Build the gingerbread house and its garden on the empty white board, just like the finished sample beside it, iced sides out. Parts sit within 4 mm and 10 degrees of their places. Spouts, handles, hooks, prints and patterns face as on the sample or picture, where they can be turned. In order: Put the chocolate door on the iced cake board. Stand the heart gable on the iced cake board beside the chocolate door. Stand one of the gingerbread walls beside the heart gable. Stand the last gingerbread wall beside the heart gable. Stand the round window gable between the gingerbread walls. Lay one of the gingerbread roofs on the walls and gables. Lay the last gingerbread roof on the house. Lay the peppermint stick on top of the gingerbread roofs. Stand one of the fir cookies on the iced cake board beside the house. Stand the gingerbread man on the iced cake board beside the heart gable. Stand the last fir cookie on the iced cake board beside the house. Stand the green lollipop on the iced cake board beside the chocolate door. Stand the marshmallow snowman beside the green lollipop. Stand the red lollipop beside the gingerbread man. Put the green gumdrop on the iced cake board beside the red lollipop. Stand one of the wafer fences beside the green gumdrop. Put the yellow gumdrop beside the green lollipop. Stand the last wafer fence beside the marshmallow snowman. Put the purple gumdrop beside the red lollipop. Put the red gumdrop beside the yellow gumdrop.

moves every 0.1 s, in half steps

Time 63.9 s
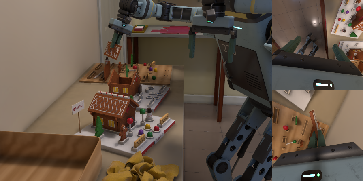C519 R472580629463590475425456450006e539546703 L556559491499600500415499552110e618519446

R522492373481454522500
R522490373481454520500e476506476
R522490373479456521500e473508470
R525490374478458517500e469512465
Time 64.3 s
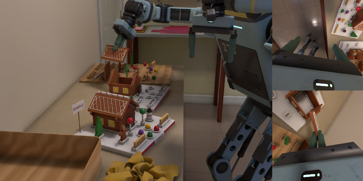C519 R478578602463578450452438438006e534548698 L556559491499600500415499552110e618518446

R527494374479460514500e465518456
R525494376479464512500
R525504385482470509500
R522522409485476506500
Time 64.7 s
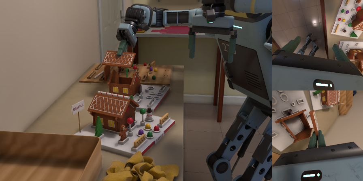C519 R484578576472567431473426438006e526552687 L556559491499600500415499552110e618518446

R513536436489482505500
R508556469492488502500
R505566495496494501500
R503554510
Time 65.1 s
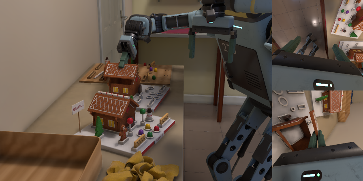C519 R485589571476563426479423440006e525559683 L556559491499600500415499552110e618518446

R504534513
R505516509500500500500
hold
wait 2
R499502502
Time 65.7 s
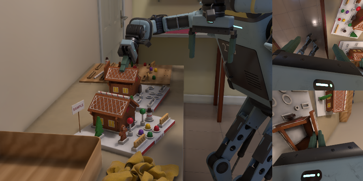C519 R486592572476563426479423440006e526561685 L556559491499600500415499552110e618518446

R499506502
R499510504
R502510506e502496506
R502508508
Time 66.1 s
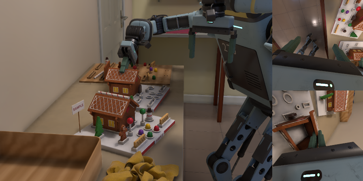C519 R486594573476563426479423440006e527561686 L556559491499600500415499552110e618518446

R502506506
hold
R502504499
hold
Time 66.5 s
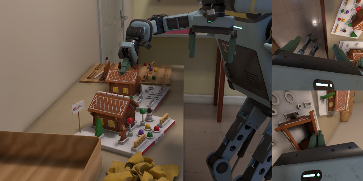C519 R486595573476563426479422440006e527561687 L556559491499600500415499552110e618518446

hold
hold
R500500500500500500510
hold
hold
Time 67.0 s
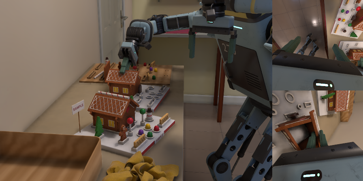C519 R486595573476563426479423440016e527561687 L556559491499600500415499552110e618518446

hold
R502494506
R505484517
R507472525
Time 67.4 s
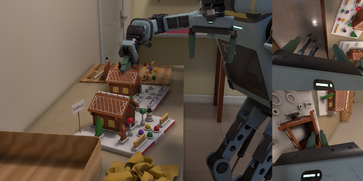C519 R487593576476563426479423440016e528560688 L556559491499600500415499552110e618518446

R508464529
R504470534501502498500
R491486548504508493500
R480498568506516484504
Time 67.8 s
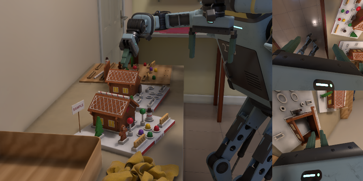C519 R486588585476566429474425440016e531557694 L556559491499600500415499552110e618518446

R474508593508524477500
R470510608510530470500
R470512615510536462500
R470512615507542459500e530478531
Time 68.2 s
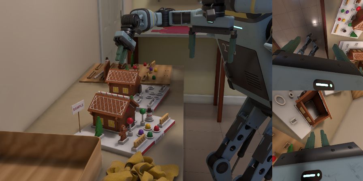C519 R480591608477576439443439445020e538554702 L556559491499600500415499552110e618518446

R472512614506544455500
R472512614501544452500
R472512614497546453500
R472510612495546454500
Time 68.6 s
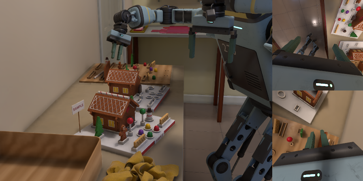C519 R473593632486583446411465470020e544551707 L556559491499600500415499552110e618519446

R471508610492544457500
R472508608489540460500
R472508608486536465500
R474510599488530472500
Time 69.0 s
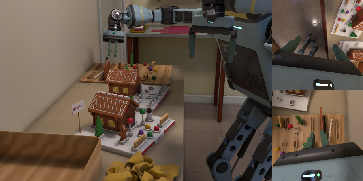C519 R467595655494580441400492499020e545551708 L556559491499600500415499552110e618519446

R475512582490522480500
R483516557492514488500
R490520532496508495500
R496518516e498498499
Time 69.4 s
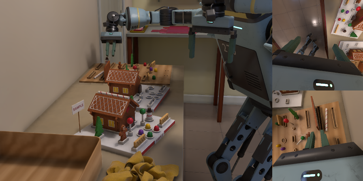C519 R464599666495578438400500509020e544553707 L556559491499600500415499552110e618519446

hold
hold
hold
hold
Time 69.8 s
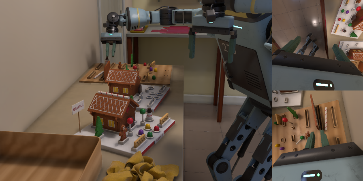C519 R464599666495578438400500508020e544552707 L556559491499600500415499552110e618518446

R500510494
R498520486
R497530476499500498500
R498536470
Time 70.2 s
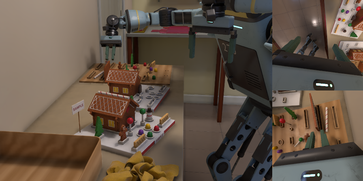C519 R463604663495578438400500509020e543553706 L556559491499600500415499552110e618518446

R498538471
R497530476
R499522482
R499514488
